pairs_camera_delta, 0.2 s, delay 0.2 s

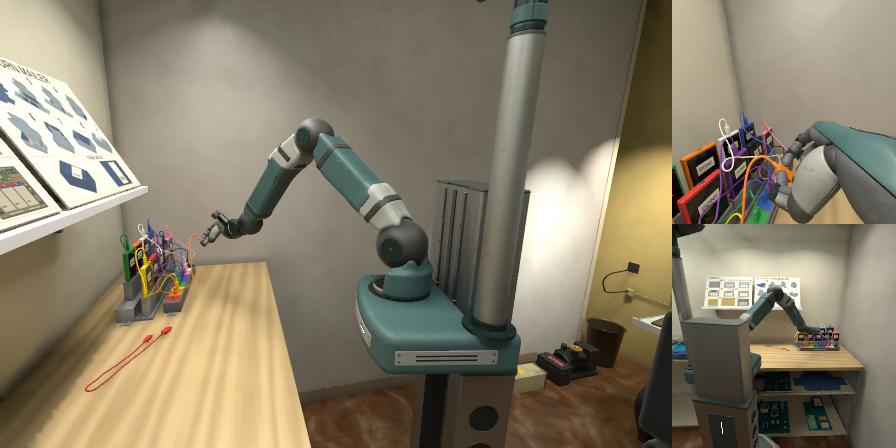R -463 63 1128, -80 60 8, -21 -40 89, 1, tips 18 36 106, 19 58 108, 6 45 63. Base. Camera 501, 3 -98 -20

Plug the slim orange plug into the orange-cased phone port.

position x=+48 y=+31 z=+19 rotation rx=+8.9 ry=-3.3 rz=-24.5 grip=-1 thumb thumb_x=+0 thumb_y=+4 thumb_z=-2 index index_x=+0 index_y=-4 index_z=-2 middle middle_x=+0 middle_y=+0 middle_z=+0 | base forward=+0 left=+0 turn_left=+0.0
